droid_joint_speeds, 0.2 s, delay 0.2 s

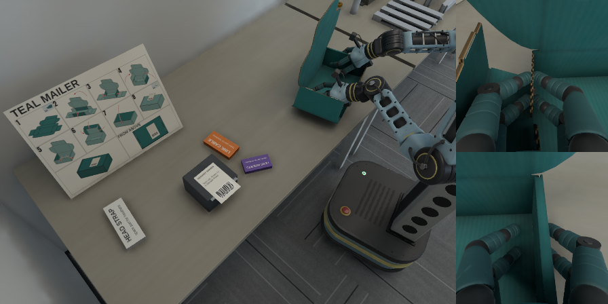R joints -14 17 -31 110 -21 -54 132, 434 -135 781, 69 0 -72, 2 -100 2, 30, tips 18 -23 131, 19 23 131, -19 22 131, -19 -23 131. L joints -12 21 -43 110 -41 -53 154, 431 105 806, 83 0 -56, 1 -100 1, 0, tips 19 6 130, 19 -6 129, -19 -7 130, -19 6 129. Torso joints 746. Base. Camera 221 946 1619, 33 -48 -81, -83 -56 -1

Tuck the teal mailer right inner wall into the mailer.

[0.03, 0.05, -0.03, 0.10, 0.04, -0.10, 0.00, 0.80, 0.000, 0.005, 0.001, 0.000, 0.000, 0.000, 0.000, -0.006, -0.001, 0.000, 0.000, 0.000, 0.00, 0.00, 0.00, -0.01, -0.01, 0.01, 0.01, 1.00, 0.000, 0.000, 0.000, 0.000, 0.000, 0.000, 0.000, 0.000, 0.000, 0.000, 0.000, 0.000, 0.003, 0.000, 0.000, 0.00]
